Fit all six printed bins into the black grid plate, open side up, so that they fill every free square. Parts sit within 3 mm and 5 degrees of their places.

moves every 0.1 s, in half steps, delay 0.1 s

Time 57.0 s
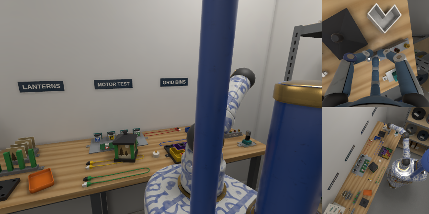C515 R609603510520595523581497442012t500485647i512507647m488507646e582516417

R563510567513530494500
R546510549510522495500
R526508528508514496500
R510504512
hold
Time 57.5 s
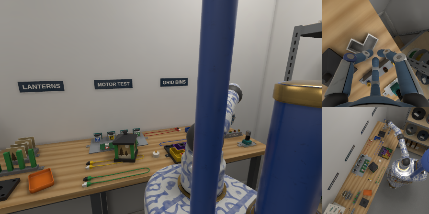C515 R622605523528592526567500426012t500485647i512507647m488507646e578536431

R502500501
hold
R500500500
R497506501
R497518501
R497526501500498500500
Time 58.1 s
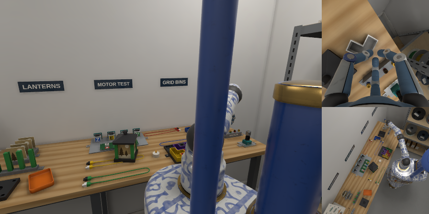C515 R622606523529592526567500426012t500485647i512507647m488507646e578536431

R497528501
R498526499
R498522499
R500516500
R500510500
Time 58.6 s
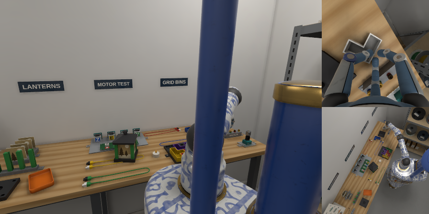C515 R622613523529592526568500426012t500485647i512507647m488507646e579539431

R500506500
hold
hold
hold
Rt500506500i496497500m503498501
hold
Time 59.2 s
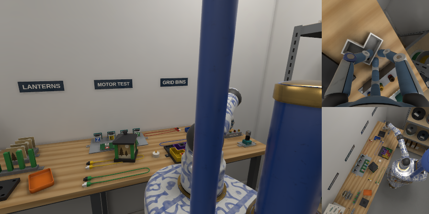C515 R622614524529592527568500426011t500487647i512507647m488507647e579540431

Rt500506500i495497500m504497500
Rt500501499i500500499m505497499
Ri500500499m506496499
Rt500503499i498499499m504497499
Rt500512495i488493494m509494494
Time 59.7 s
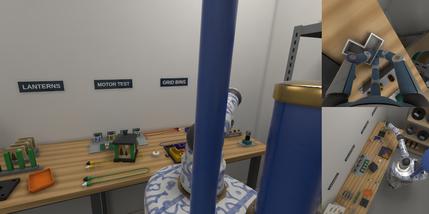C515 R622614524529592526568500426004t500489647i509506647m493505648e579540431

Rt500520490i480487487m517489486
Rt500524485i475484480m524484479
Ri478484482
R500494500t500522486
R500484500
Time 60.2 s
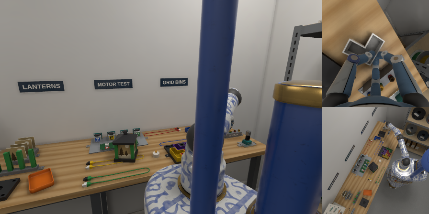C515 R622614524529592526568500426000t500492647i505505645m494505646e579540431

R497466497498498499500i479484482m523484480
R493444495498496499500
R483430489494484500500
R465428479485468499500
R447442470480452501500e506450472
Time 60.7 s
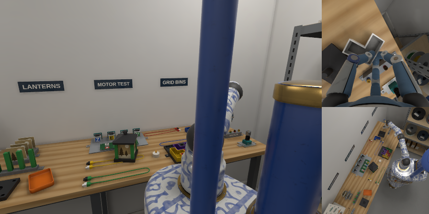C515 R617599521526593525577496436000t500492647i505505645m494505646e578529428

R433466463476438502500i479483482m522483481e511456470
R426484457474430501500e513462471
R423494455475426504500
R423500455478426507500
R423500455482426508500
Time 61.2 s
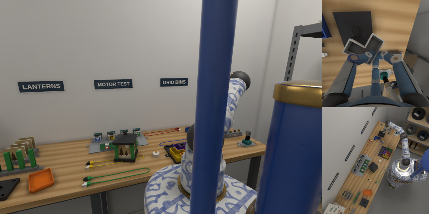C515 R597595509511598516599490497000t500492647i505505645m494504646e581518420

R423500455483424511500i480482482
R423500455485422512500e518496481
R423502455489424513500e519500481
R423500455490424516500e519504483
R421500455494424517500e520506486
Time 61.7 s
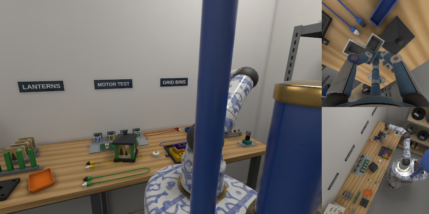C515 R578595498495600506581500559000t500492647i505505645m494504646e584515415

R421502455496424518500m521482481e520510486
R423500455500424519500e521514488
R423500455503424522500e523520489
R423506455505426523500e524526494
R424514456506428524500i481481482e524534498
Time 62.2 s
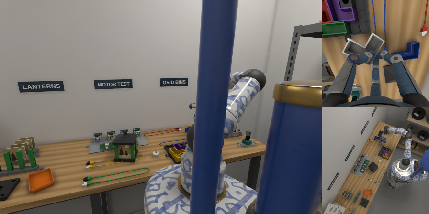C515 R554595484476597495514509599000t500492647i505505645m494504646e591519410

R429524460508434524500e522540504
R440534466509444522500e522546504
R458534476507460515500e517542506
R475522487503478510500e509526505
R489512494501490504500
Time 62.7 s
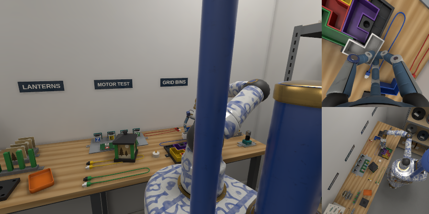C515 R540602476465593487469501595000t500491647i505505645m494504646e595527411

hold
Rt499522486i482481483m520482482
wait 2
R499502502497498501500
R501506504495496502500
R502506505
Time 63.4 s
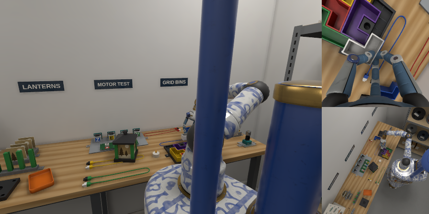C515 R539603475464592486466501594000t500491647i505504645m494504646e595529412

R501506503497496501500
R500508500
R500512500500500500500
R500512500
R500512500t499523485i483481483m519482482
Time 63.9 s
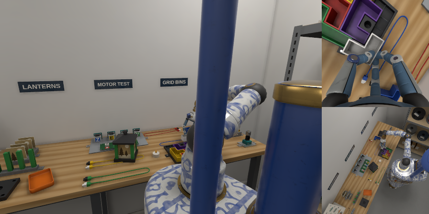C515 R539606476463591483464503593000t500491647i505504645m494504646e595532414

R498516499
R497518497
R499516497
R499516497
R499516497t499523485i484481484m519482483
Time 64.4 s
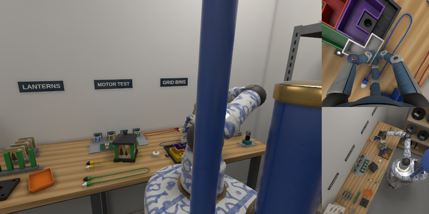C515 R539610476463591483464503593000t500491647i505504645m494504646e595533414

R500514500
R500512500
R500510500
hold
hold
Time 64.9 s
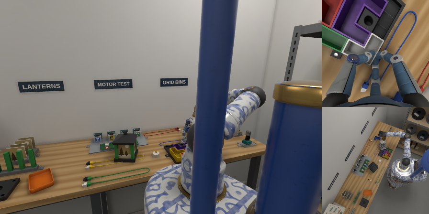C515 R539614475463591483464503593000t500491647i505504645m494504646e595535415

Rt499518489i486488489m515488488
Rt500506497i496495497m505495497
Rt500499500i501500500m499500500
Rt500499500i501500500m499500500
Rt500499500i501500500m498500500
Rt500498500i502500500m498500500
Rt500496499i504501499m496501499
hold
Ri504501500m496502500
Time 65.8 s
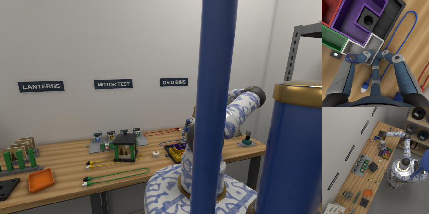C515 R539614475463591483464503593006t500487647i508506645m492505646e595535415

Ri501501500
R500498500
R500490500e503502499
R500480500i499499501
R502462505501500498500t500501501i500500501
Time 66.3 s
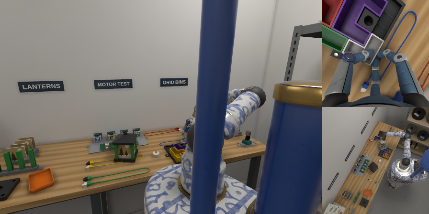C515 R539613475463591483464503593012t500485646i511507645m488507646e595535415

R503448514502500494500t500501500i501500501
R505456538507498488500
R512476562510498478500i502500501
R514490584513498471500e444488548
R520496599517498466500e435496557
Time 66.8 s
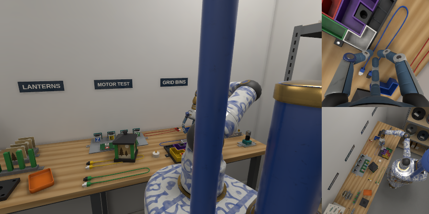C515 R542603486475596488463502593012t500486646i512507646m488507646e586528421

R522500606518498462500e425500560
R521502607519498460500e417506559
R519502607519498460500e413518558
R520502603518496462500
R518506592517496466500
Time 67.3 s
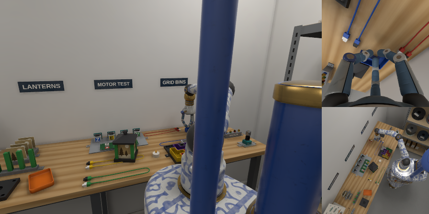C515 R547603512506600501462501592012t500486646i512507647m488507646e568530435

R516512574515498471500
R511510546511500481500
R506508524506500489500
hold
hold
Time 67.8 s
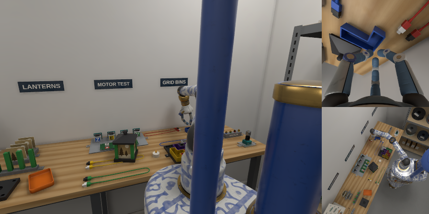C515 R552605529526596511461500592012t500486646i512507647m488507646e552538443

hold
R499510502503498499500
R499522502
R502526501
R499526502
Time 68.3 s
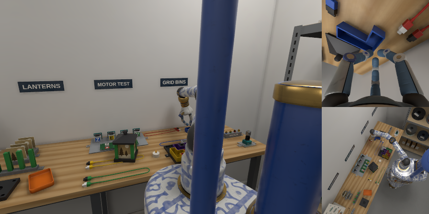C515 R552608530527595512460500592012t500486646i512507647m488507646e552539443

R498524499
R500520500
R502512501
R500508500
hold
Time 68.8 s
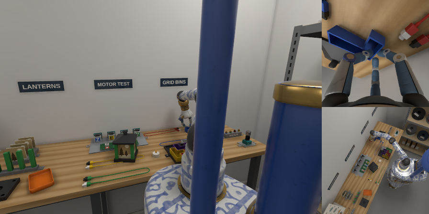C515 R552613530527595512460500592012t500486646i512507647m488507646e552542444

hold
hold
Rt500505500i495497500m503498501
hold
Rt500505500i495497499m504498500
Rt500499500i494497499m505497500
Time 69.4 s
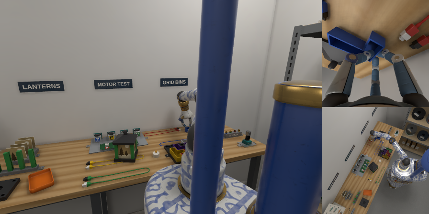C515 R552614530527595512460500592006t500489647i509506647m490506647e552542444

Ri499499499m505497499
Rm505496499
Rt500507497i494496496m505496496
Rt500515493i483490489m515491489
Rt500522488i475486481m523486481
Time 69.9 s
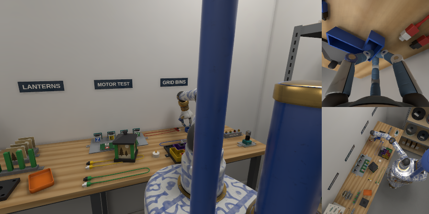C515 R552614530527595512460500591001t500489646i506504646m494504646e552542444

Rt500521487i475485479m524485479
R500494500i475485480m524486480
R500486500
R497468497500498500500
R495448492500496500500
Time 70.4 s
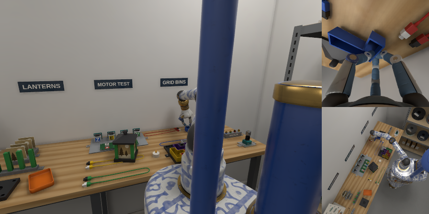C515 R552612530527595512459500591000t500491646i505504646m495504646e552541444

R487442476497486501500e526456482
R472454454494472504500e548446468
R459470430494460506500e560436456
R447486411494450506500e564436446
R440496400494442506500e558444444
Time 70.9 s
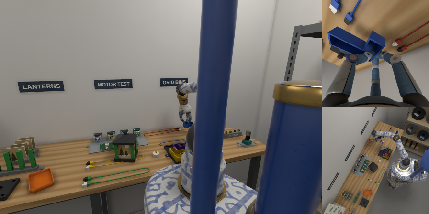C515 R544600518521596516438501579000t500491646i505504646m495504646e562527436

R439498397494440504500e551454446
R439498397496440505500e546462449
R437500397498440506500e539466450
R438500395499440504500e533472455
R438500395501438503500e530478458
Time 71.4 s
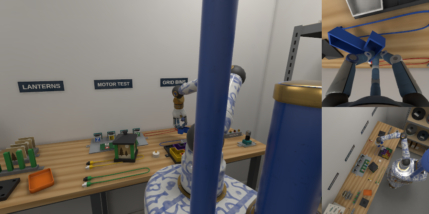C515 R527600490508597522406500533000t500491646i505504646m495504646e575514422

R439500397503438503500e525480460
R438500399503440503500e520484467
R442502407504446501500e515490476
R452506421506454500500e510494484
R465510443504466501500
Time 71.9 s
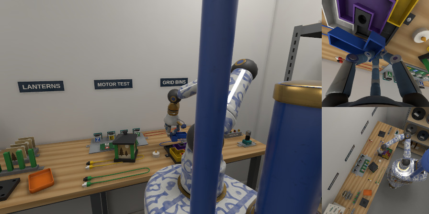C515 R511601463494596527402500479000t500491646i505504646m495504646e580508412

R482508468502480501500
R490504486
hold
hold
hold
R499504504499500497500
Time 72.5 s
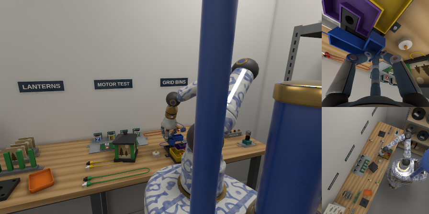C515 R507602457490596528406500467000t500491646i505504646m495504646e581507411

R495510507499502496500
R495512507499502496500
R497510503499502496500
R500510500
R500512500
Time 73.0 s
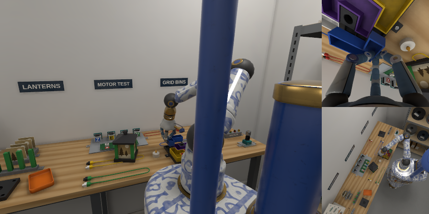C515 R506605458494596527405503468000t500491646i505504646m495504646e577507414

R500512500
R501514498
R501516498
R501516498
R503516499
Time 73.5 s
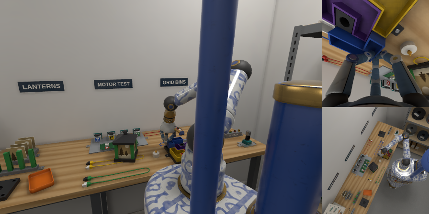C515 R506609458494596527405503468000t500491646i505504646m495504646e577509416

R503516499
R503516499
R500516500e503514510
R500512500
R500508500
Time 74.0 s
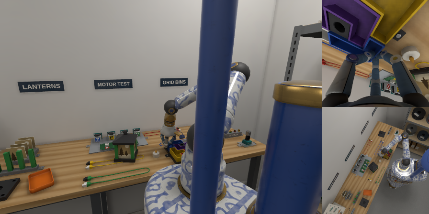C515 R507613458494596527405503468000t500491646i505504646m495504646e577511418

hold
hold
Rt500515491i481488486m518489486
Rt500505497i493496496m507496496
R500504500t500499500i501500500m499500500
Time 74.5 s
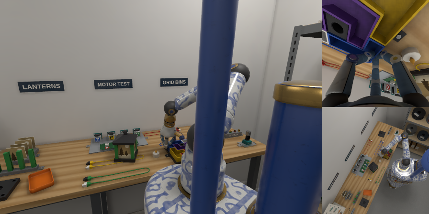C515 R507614458494596528405503468000t500490646i505504646m494504646e577512418

Rt500499500i501501500m499501500
Rt500499500i501501500m499501500
Rt500498500i502501500m499501500
Rt500498499m498501499
Rt500498499
